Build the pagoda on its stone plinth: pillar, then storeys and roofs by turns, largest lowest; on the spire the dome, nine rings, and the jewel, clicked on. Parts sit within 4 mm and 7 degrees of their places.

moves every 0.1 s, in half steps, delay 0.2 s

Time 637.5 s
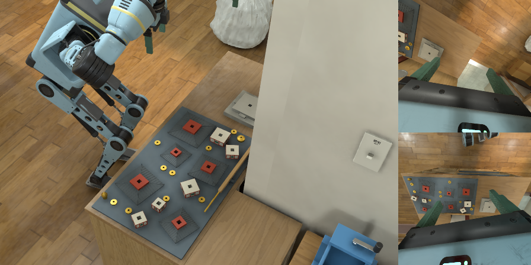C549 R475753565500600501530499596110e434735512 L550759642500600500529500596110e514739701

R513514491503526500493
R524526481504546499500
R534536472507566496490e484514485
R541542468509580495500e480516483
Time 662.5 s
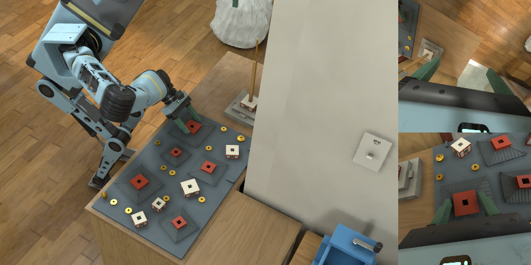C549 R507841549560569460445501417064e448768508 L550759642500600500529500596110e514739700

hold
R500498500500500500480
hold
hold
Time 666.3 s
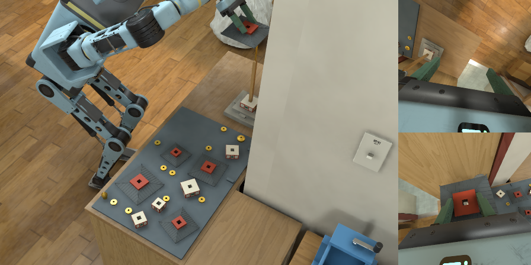C549 R558751581560568459443500418054e470732555 L550759642500600500529500596110e514739701

R518528487
R507534496
R501540499
R501556499
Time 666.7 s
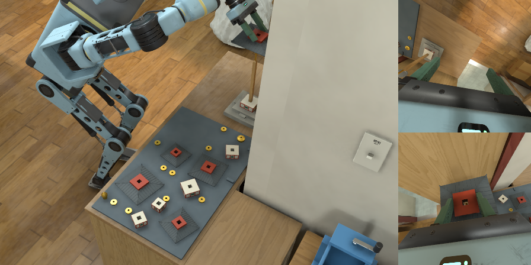C549 R564758577561568459444500417054e472736554 L550759642500600500529500596110e514739701

R503572497
R503574497e507524483
R503562497
R501544499
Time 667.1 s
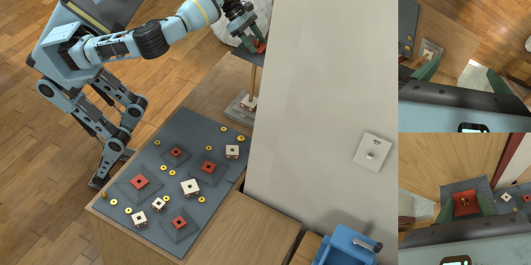C549 R564771576561568459444500417054e473741550 L550759642500600500529500596110e514739701

R500534500501500501500
R500528500
R501532499
R500552497
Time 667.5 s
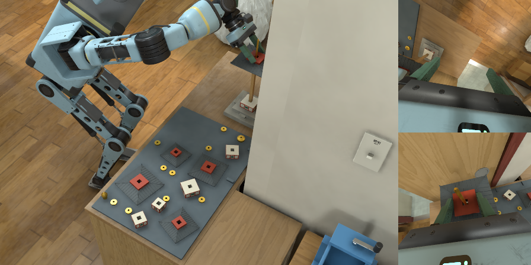C549 R565780576560568459444500417054e474745549 L550759642500600500529500596110e514739701

R499572499
R500582500
R500586500
R500586500e511538498
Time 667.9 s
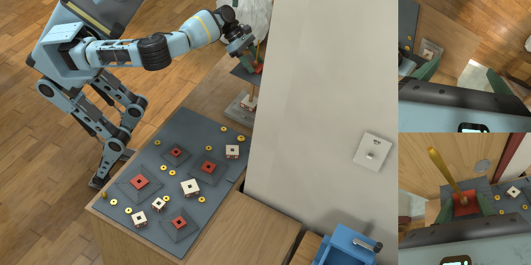C549 R565796576560569459443500418054e476751547 L550759642500600500529500596110e514739701

R500586500e511538501
R499586501e511538503
R499584501
R499578501
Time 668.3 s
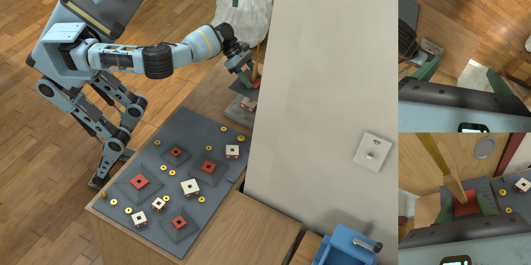C549 R565813576560569459443500418054e478760546 L550759642500600500529500596110e514739701

R500564500
R500548500
R500530500
hold
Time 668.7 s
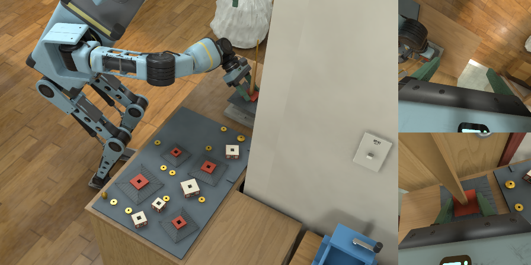C549 R564828576560569459443500418054e480768547 L550759642500600500529500596110e514739700

R500502500
hold
hold
R500502500500500500510
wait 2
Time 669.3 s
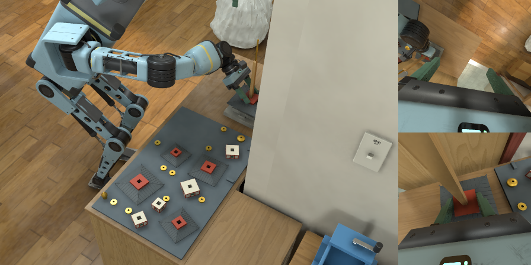C549 R564829576560569459443500418059e480769547 L550759642500600500529500596110e514739700

hold
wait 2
R488492508
R472484517
R452478516500502500500
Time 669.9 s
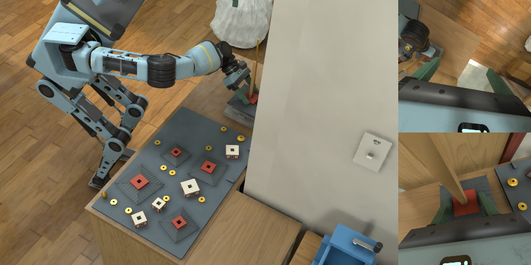C549 R564829576560569459443500418064e480769547 L550759642500600500529500596110e514739700

R440478505500506500500e487472479
R435486472500508500500
R436496434500512500500
R436506402501518501500
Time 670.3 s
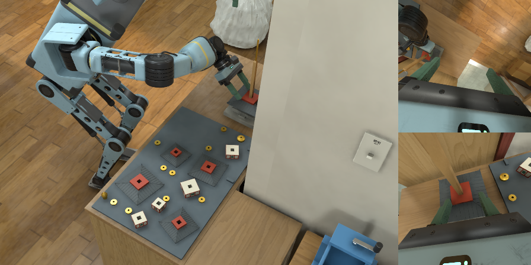C549 R551824576559568457441500419064e477763541 L550759643500600500529500596110e514739701

R440504382500522500500e446494422
R442504375499524501500e440492424
R443504376499522501500e436494428 Le500498500
R445506375499522501500e429498430
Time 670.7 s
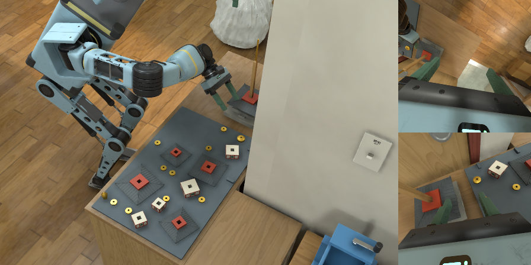C549 R538825553552569449429500429064e465762524 L550759642500600500529500596110e514738701

R445506375500522500500e424502434
R445504375500520500500e421504439
R446502377499520501500e424508448
R445506375499522501500e425510455
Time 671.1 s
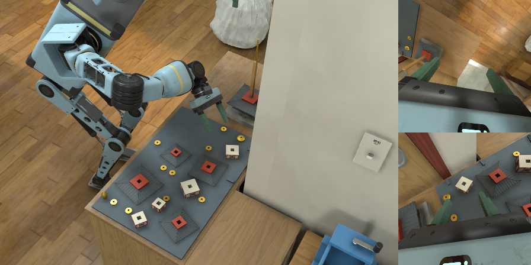C549 R527826529544569443420501440064e449763510 L550759642500600500529500596110e514739701

R445504375500522500500e420508459
R443504376500520500500e424512466
R444504378499520501500e425514470
R451512391499520501500e440518478
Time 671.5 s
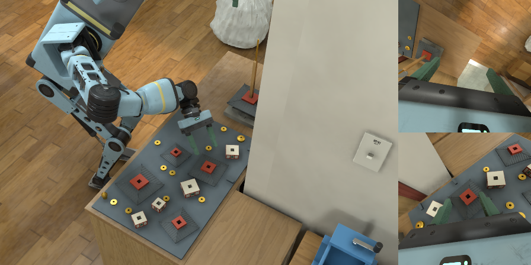C549 R513827499533569436411500455064e432765501 L550759642500600500529500596110e514739701

R461520411499516499500e458516486
R475526445500510500500e478512493
R489526475e496508498
R496520493
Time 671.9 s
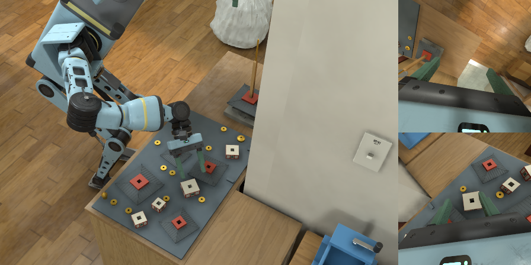C549 R505831480525569432406500465064e422768497 L550759642500600500529500596110e514739701

R500510500
R500504500
R500502500
hold
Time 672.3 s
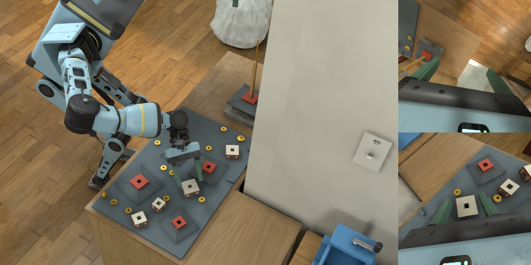C549 R504834479525569432406500465064e422769497 L550759642500600500529500596110e514739701

hold
R500516503
R500532506
R501538504
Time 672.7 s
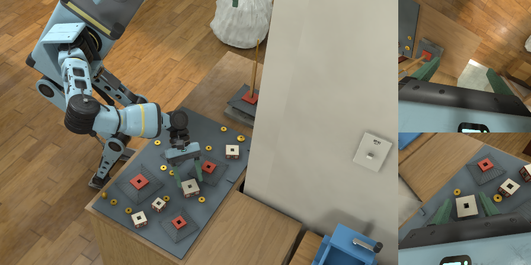C549 R504836479525569432406500465064e422770497 L550759643500600500529500596110e514739701

R501534501
R500524500
R500514500
hold
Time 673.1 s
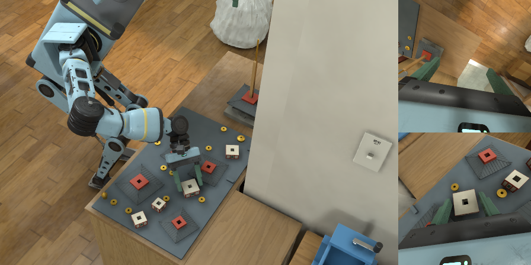C549 R504843480525569432406500466064e425772498 L550759642500600500529500596110e514739701

R500502500
R500500500500500500479
hold
hold
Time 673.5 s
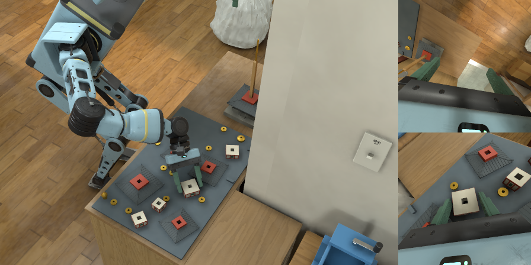C549 R504843480525569432406500466052e425773498 L550759642500600500529500596110e514739701

hold
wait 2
R500484500
R501464504
R511442525500496500500e497476500
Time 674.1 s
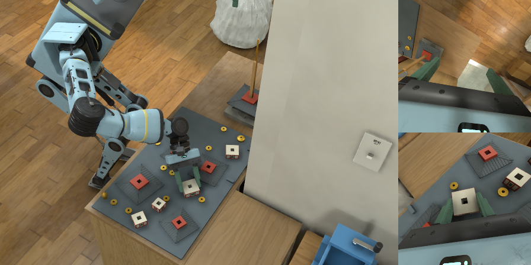C549 R505841480525569432406500465051e424772498 L550759642500600500529500596110e514739701

R523428549500492500500e508468506
R536422573500488500500e522466510
R542424589500486500500e536462516
R546422596500484500500
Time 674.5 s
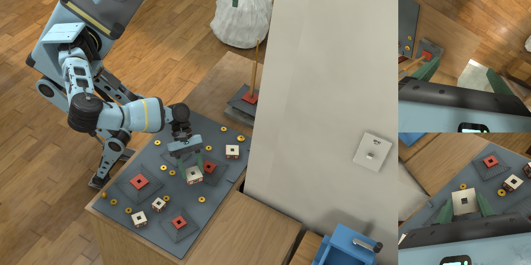C549 R509828489529569434408500460051e426766498 L550759643500600501529500596110e514739701

R546424596500484500500
R546426596500484500500
R546426596500484500500e550452535
R547424597500484500500
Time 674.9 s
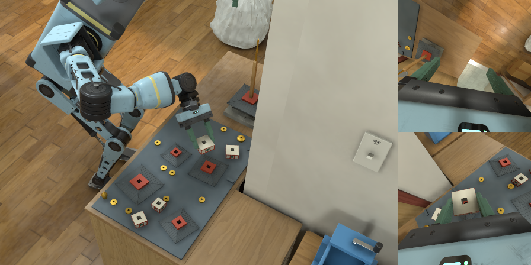C549 R519811510537569438414500449051e436758504 L550759642500600500529500596110e514739700

R547424597500484500500
R546424596500484500500
R546424596501484499500e547456552
R547424597501484499500e545456556
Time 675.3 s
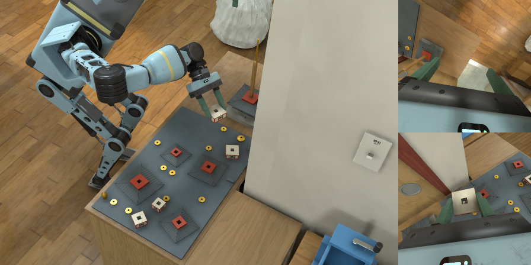C549 R529794531544569442421500439051e447748513 L550759642500600500529500596110e514739700

R547422597500482500500e543458560
R544424597500482500500e542462565
R544424597499484499500e539466567
R546426599499484499500e537466574
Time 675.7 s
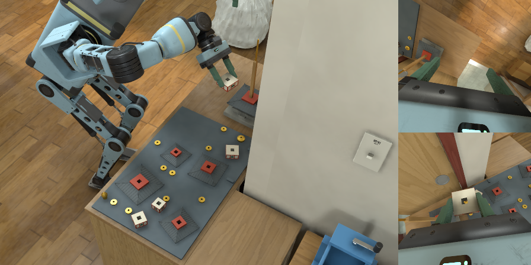C549 R540775555552569449430500428051e457739527 L550759642500600501529500596110e514739701

R546426596501484499500e533468575
R542428592501484499500e527472575
R537436583500484500500
R528454561499488499500
